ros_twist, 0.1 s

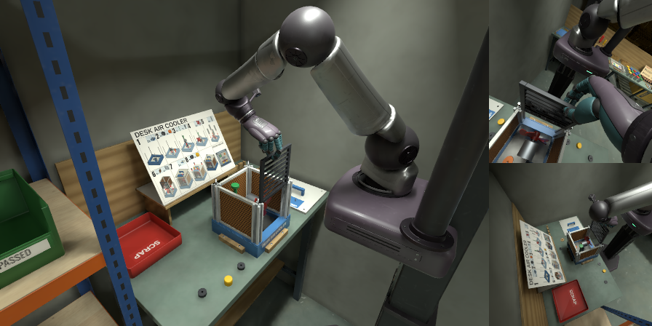R 379 36 381, -8 -22 -97, -100 0 9, 5, tips 14 37 124, 23 57 125, 6 57 125, -10 43 56, -22 42 51. Base. Camera -22 684 735, 55 -70 -46, -78 -62 1

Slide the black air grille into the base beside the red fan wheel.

twist: {linear: {x: -0.006, y: -0.002, z: -0.150}, angular: {x: 0.00, y: 0.00, z: 0.00}}
gripper: {position: 0.000}
thumb: {thumb_x: 0.000, thumb_y: 0.000, thumb_z: 0.000}
index: {index_x: 0.000, index_y: 0.000, index_z: 0.000}
middle: {middle_x: 0.000, middle_y: 0.000, middle_z: 0.000}
ring: {ring_x: 0.000, ring_y: 0.000, ring_z: 0.000}
little: {little_x: 0.000, little_y: 0.000, little_z: 0.000}
cmd_vel: {linear: {x: 0.000, y: 0.000}, angular: {z: 0.00}}
